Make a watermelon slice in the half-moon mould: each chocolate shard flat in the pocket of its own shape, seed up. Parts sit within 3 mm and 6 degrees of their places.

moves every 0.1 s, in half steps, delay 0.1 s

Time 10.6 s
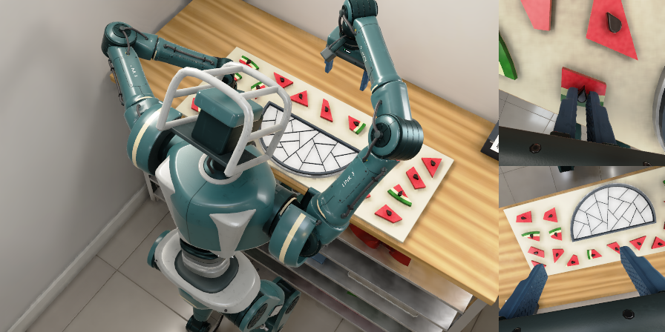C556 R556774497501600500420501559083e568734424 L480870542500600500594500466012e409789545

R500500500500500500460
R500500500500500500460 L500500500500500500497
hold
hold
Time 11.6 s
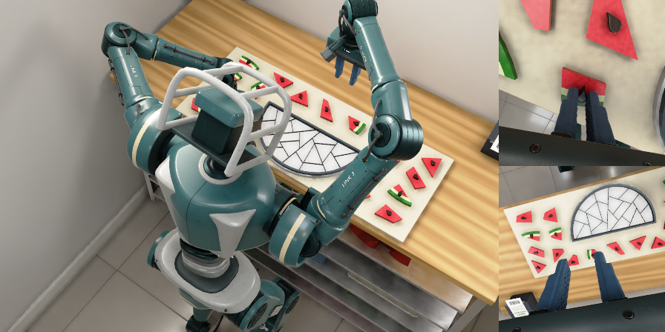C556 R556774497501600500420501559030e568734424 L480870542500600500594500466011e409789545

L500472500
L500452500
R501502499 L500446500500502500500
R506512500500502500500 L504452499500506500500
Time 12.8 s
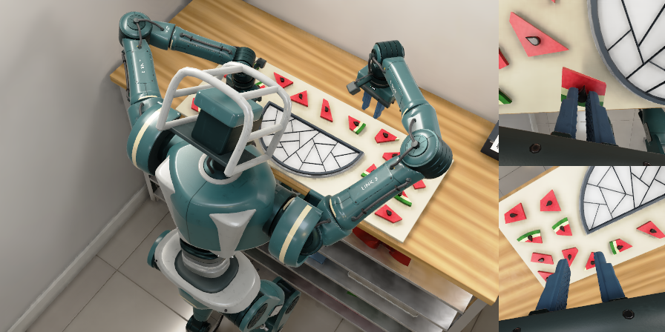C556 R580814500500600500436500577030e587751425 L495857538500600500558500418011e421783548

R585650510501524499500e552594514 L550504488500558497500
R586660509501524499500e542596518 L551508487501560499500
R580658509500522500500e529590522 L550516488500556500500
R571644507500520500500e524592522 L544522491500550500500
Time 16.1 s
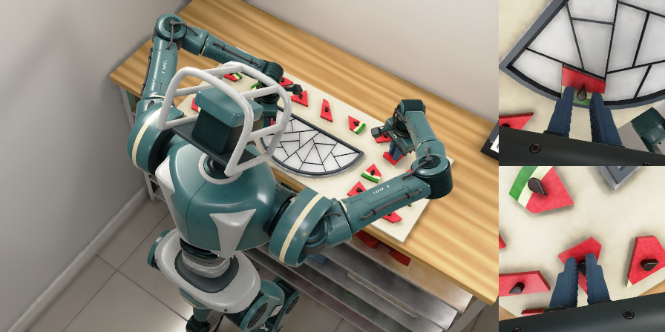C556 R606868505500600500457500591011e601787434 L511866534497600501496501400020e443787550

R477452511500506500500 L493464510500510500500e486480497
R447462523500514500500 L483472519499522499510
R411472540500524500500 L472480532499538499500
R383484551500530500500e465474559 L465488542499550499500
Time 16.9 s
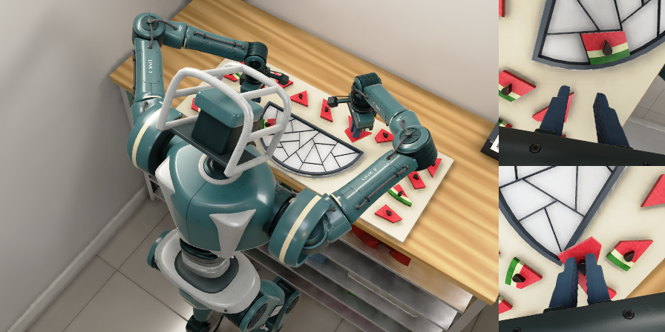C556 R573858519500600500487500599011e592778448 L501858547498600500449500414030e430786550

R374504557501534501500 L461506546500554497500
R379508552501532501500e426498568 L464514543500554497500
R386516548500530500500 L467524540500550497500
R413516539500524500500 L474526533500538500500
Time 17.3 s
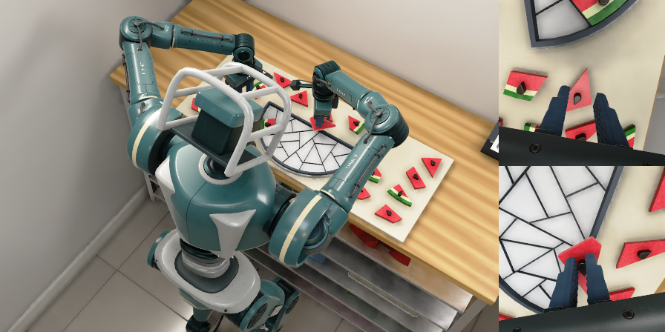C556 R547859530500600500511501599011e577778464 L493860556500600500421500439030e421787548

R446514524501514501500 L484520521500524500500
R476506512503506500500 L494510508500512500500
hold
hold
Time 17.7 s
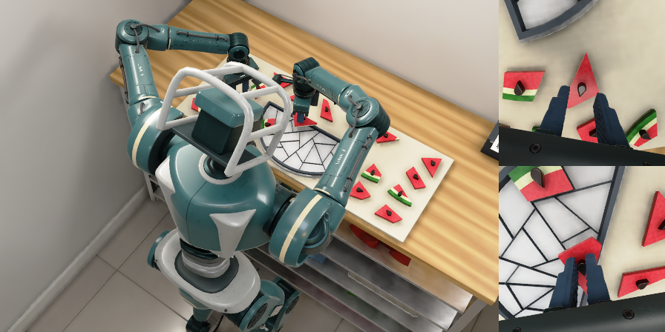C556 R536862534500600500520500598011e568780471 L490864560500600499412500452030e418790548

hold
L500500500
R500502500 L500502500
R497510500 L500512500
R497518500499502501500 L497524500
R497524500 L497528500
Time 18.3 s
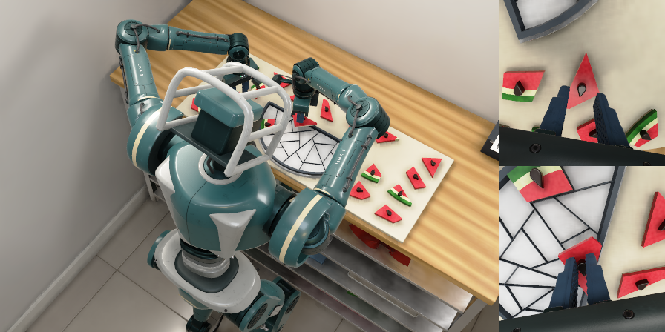C556 R536862534500600500520500598011e568781471 L490865560500600500412500452030e418790548

R499526501500500500500 L500526500
R500522500 L501518499
R500514500 L500512500
R500506500
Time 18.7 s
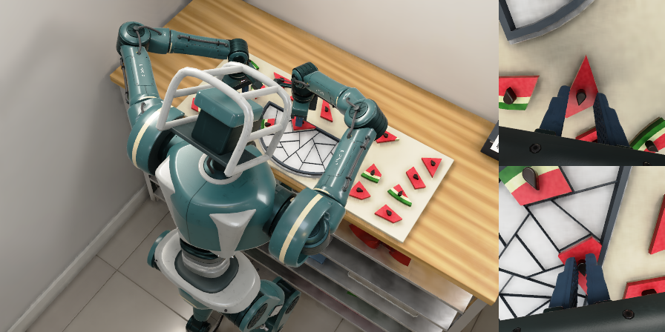C556 R536867535500600500520500598011e567784472 L489870559500600500412499452030e418793549

hold
hold
R500502500500500500510 L500500500501500499478
R500502500500500500509
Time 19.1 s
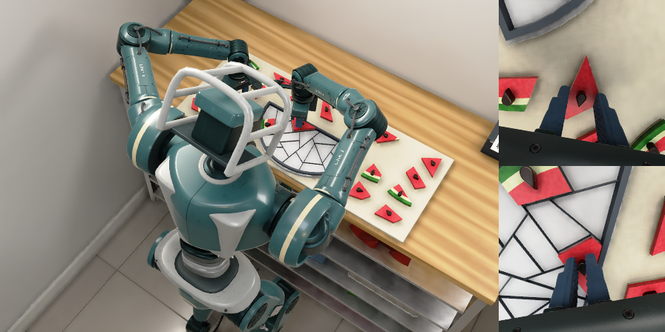C556 R536868535500600500520500598011e567784472 L489871560500600500412500452030e418793549

hold
hold
hold
hold
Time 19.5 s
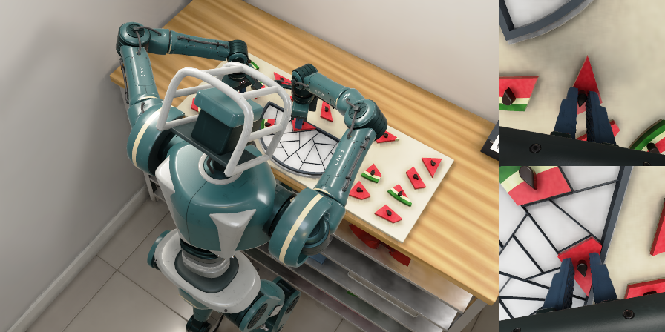C556 R536868535500600500520500598020e567784472 L489871560500600500412500452011e418793548

R500498500
R500496500 L500496500
R500488500 L500482500
R500476500 L500460500e497480497
R507468499500502500500 L507446496500504500500
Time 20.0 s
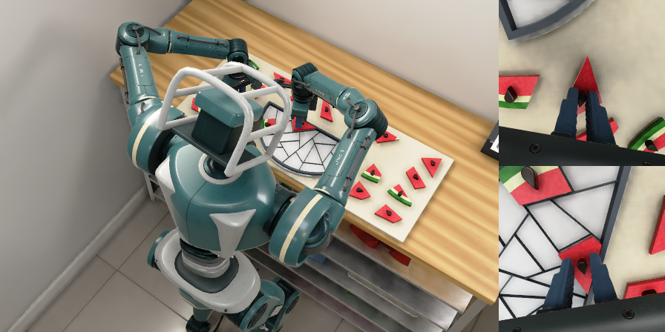C556 R536867535500600500520500598020e567784472 L489868560500600500412500452011e418792548

R521468496500506500500 L517446489500512500500
R551474490500514500510 L539456474500526500500
R587482486500524500500 L566470456500542500500
R612490481500532500500 L586482443499552501500e583486512
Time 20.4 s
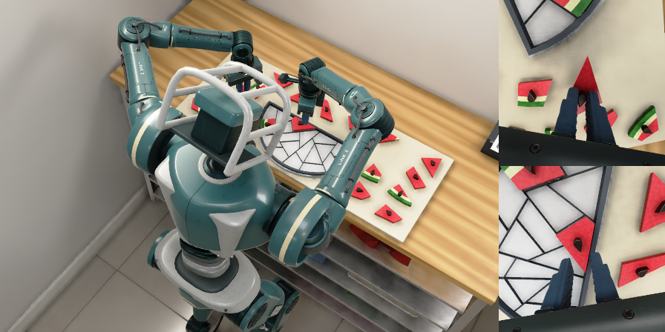C556 R543861533500600500527500596027e570780469 L495858556501600500407501463011e420788548

R624498479500536500500 L593494438499558501500e596486508
R622500477500536500500 L593498438500558500500e599492502
R621500479500536500500 L595500437501558499500e599498497
R621502479500534500500 L595502437501558499500e599502491
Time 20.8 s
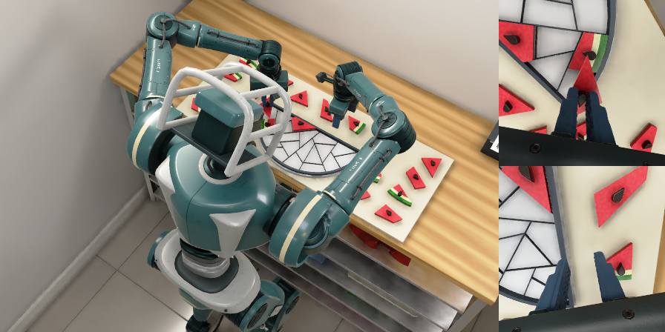C556 R568860529500600500550500586030e581779460 L514857543499600500400499504011e439785550

R624506479499534499500 L595506437500560497500e601506484
R619512480499534499500 L591514438499558499500e597514480
R607518481500532500500e526538481 L583522445499552499500e590520478
R585518485500524500500 L566524456500540500500
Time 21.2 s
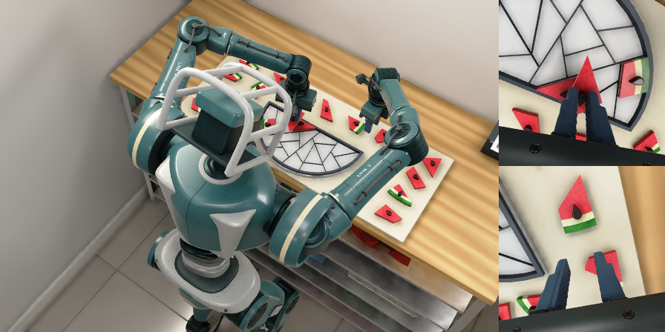C556 R593861525500600500570500572030e588782454 L534858530500600500410500544011e460787547

R554516490499514499500 L542518474501524499500
R524508496499508499500 L519508488500512497500
R506502500
L500500500
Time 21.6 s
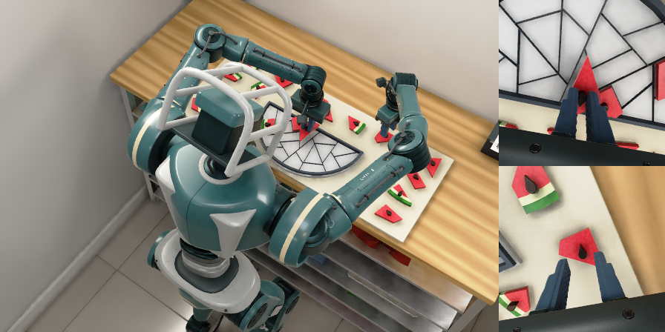C556 R603864524500600500577501564030e591788452 L542862525500600500419500558011e470790544

hold
hold
R499512501 L501510499
R498522504 L503520497
R498528504 L504526499
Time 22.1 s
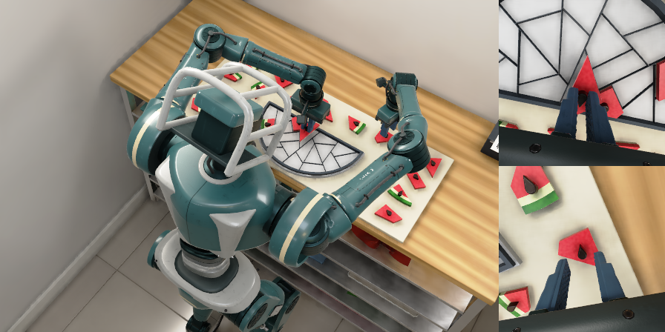C556 R603865524500600500577500564030e591788453 L542862525500600500419500558011e470791544

R500524503501498499500 L503524500
R500518500 L501520499
R500512497 L499514499
hold
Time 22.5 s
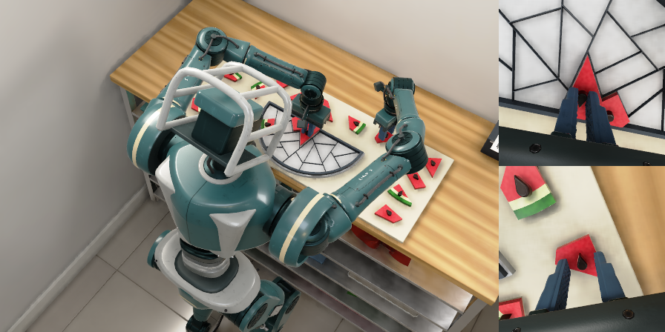C556 R603870524500600500576500565030e591791454 L542867525500600500419500558011e471793543

R500502500
hold
hold
R500500500500500500478 L501502501500500500509
hold
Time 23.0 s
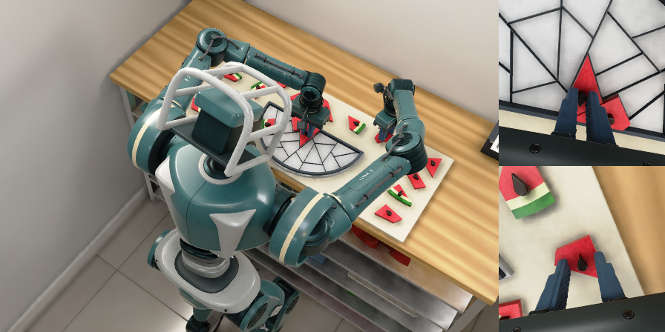C556 R603870524500600500576500565030e591791454 L542868525500600500419500558011e471794543

L500500500
hold
hold
L500500500
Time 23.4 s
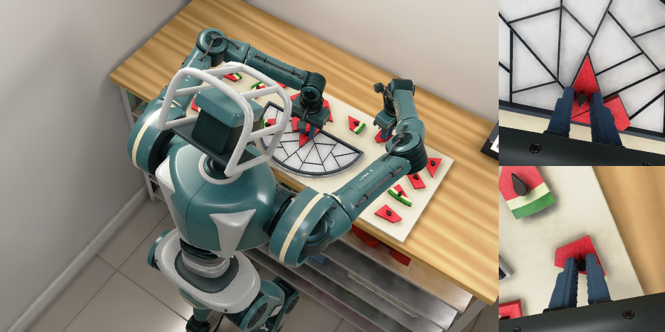C556 R603870524500600500576500565011e591791454 L542868525500600500419500558020e471794543

hold
R500498500 L500498500
R500492500 L500494500
R500474500 L500480500
R497456500 L500468503
R487450495 L498462513501492501500e494474500
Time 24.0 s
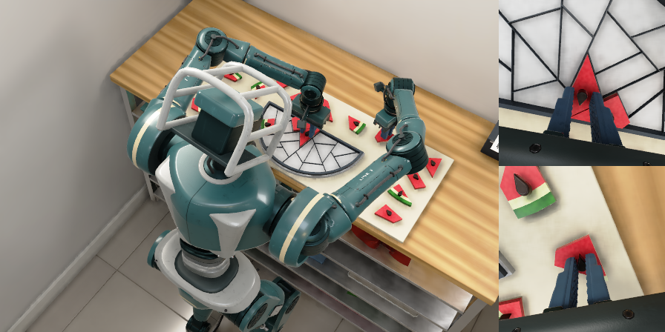C556 R603868524500600500576500565011e591790453 L542866525500600500419500558020e471793543

R472456491 L498466530500480500510e489478503
R442468480500498503500 L497472566500460500500e481486507
R416480470500496503500 L495484596499442501500e480496508
R399492464500494500500 L495496616500432500500
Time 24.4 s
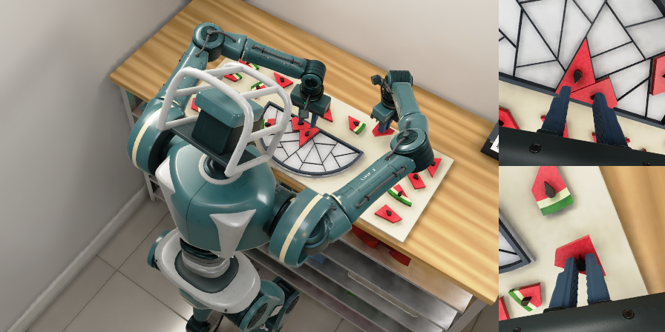C556 R597859522500600500576500565011e592783450 L542859532500600500411500546030e469789544

R396502461500494500500 L493508617500430500500
R405512464499496501500e493474496 L492522610501434501500
R414516468499496501500 L495528599501440501500
R440514480499496501500 L497526566500458500500
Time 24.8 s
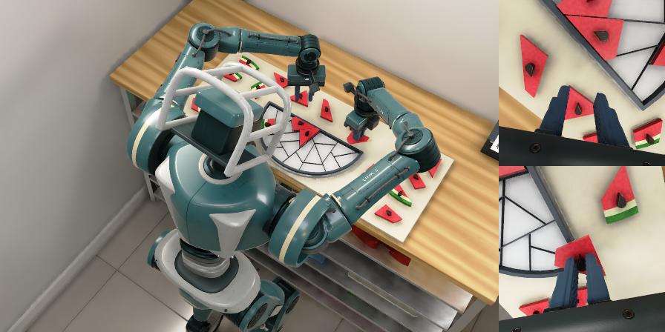C556 R576859514501600501573499568011e592776446 L540860555500600500400500499030e466792545

R466510488 L499516537500478500500
L501508513501492499500
R496502498
hold
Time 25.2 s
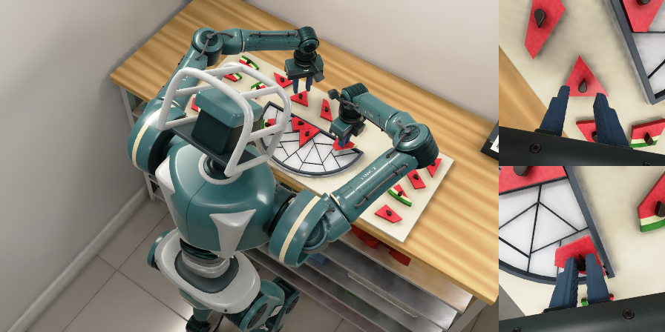C556 R568862511500600500572500569011e591775447 L539864565500600499402500478030e468795545

hold
R501510501 L500510500
R501520501 L499520499
R501526501 L497528500
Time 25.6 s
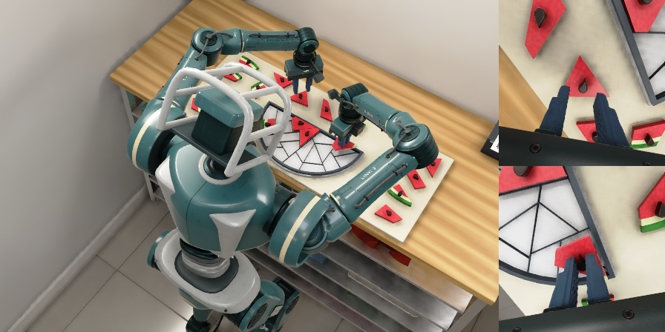C556 R568862511500600500572500569011e591775447 L539865565500600500402500478030e468796545

R500526500 L499526501e507504499
R500520500 L500518500e507502499
R501514499 L501510499
hold
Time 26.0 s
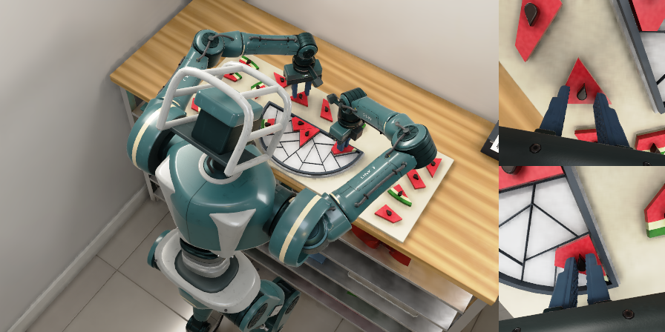C556 R568867511500600500572500569011e591777449 L539870565500600500402500478030e468797545

R500502500
hold
hold
R500500500500500500510 L500500500501500501478
R500500500500500500509
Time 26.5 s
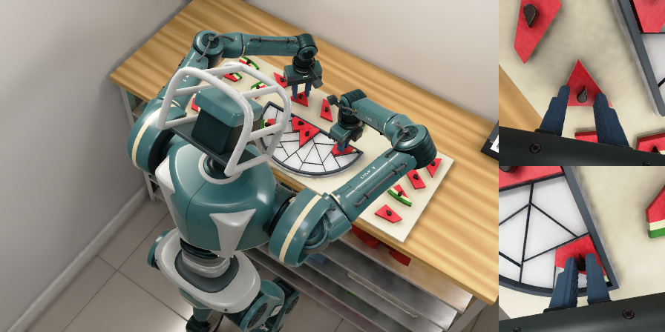C556 R568868511500600500572500569011e591778449 L539870565500600500402500478030e468798545

hold
hold
hold
hold
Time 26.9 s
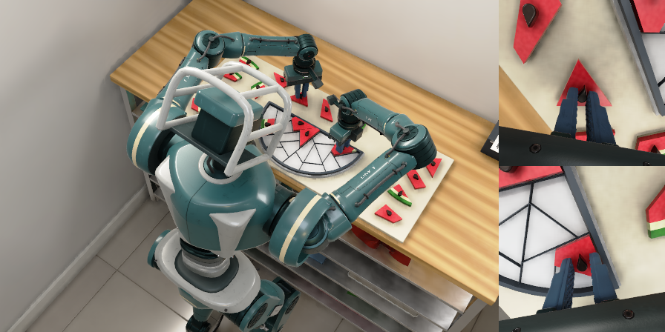C556 R568868511500600500572500569020e591778449 L539870565500600501402500478011e469797545

hold
R500498500 L500496500
R500488500 L500482500
R500476500 L500460500
R504468507 L494446494500494500500
R511470517500498500500 L486446486499480501500
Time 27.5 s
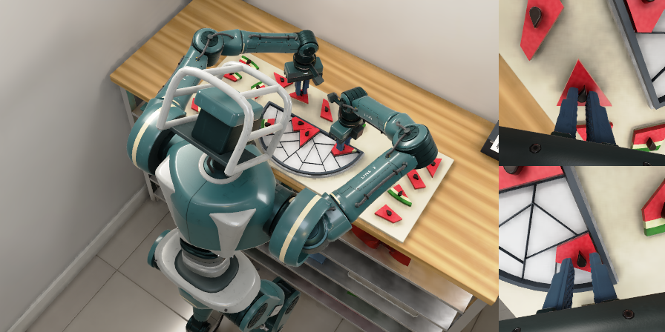C556 R568865511500600500572500569020e591777448 L539865565500600501403500478011e468796545

R523476539500494500510 L472460465499456501500
R538488566500490500500 L456476442499426501500e446462513
R548500585500488500500 L444494429499406501500e440464513
R549512586500486500500 L439512425499402501500e443472510
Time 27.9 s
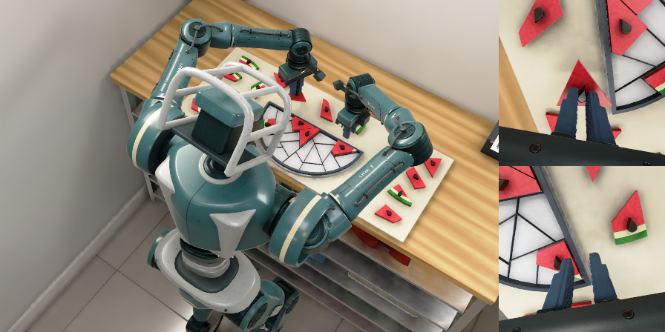C556 R574861521500600500569500573020e589778451 L532858556500600501418500443011e461789547

R544518575501488499500 L446522432499414501500
R530518549501492499500 L464520454499440501500
R516510526 L484512477499468501500
R507506510 L495506491
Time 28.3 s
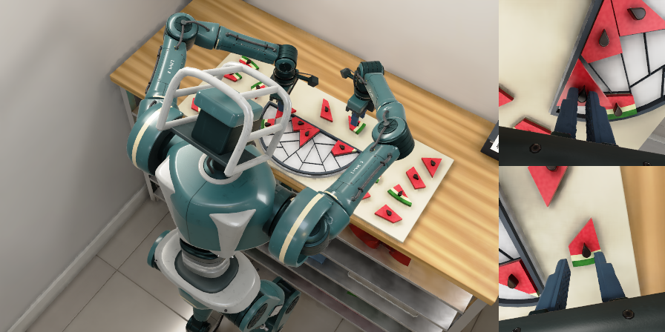C556 R581864535499600500563500577030e583788461 L524861545500600501458501409011e451785549

hold
hold
hold
R500510500 L500508500
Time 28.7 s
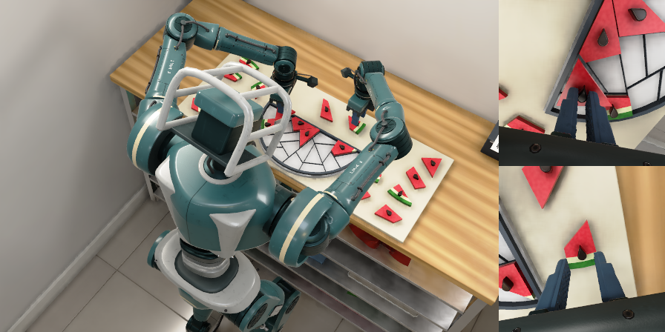C556 R581864535500600500563500577030e582789462 L523862544500600500460500408011e451785549

R499522501 L500518500
R499528501 L500524500
R499526501 L501526501
R500518500500498500500 L501520501
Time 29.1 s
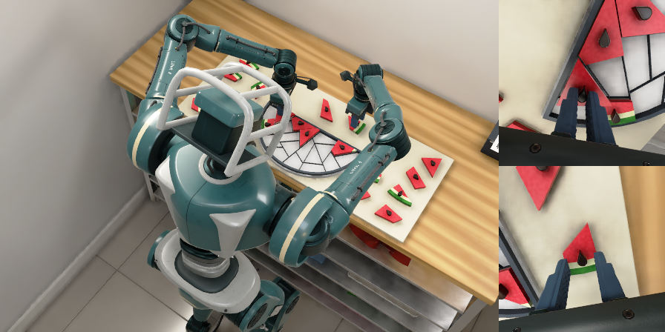C556 R581868535500600500563500577030e582791463 L523865544500600500460500408011e452787549

R500512500 L500514500
R500506500
hold
hold
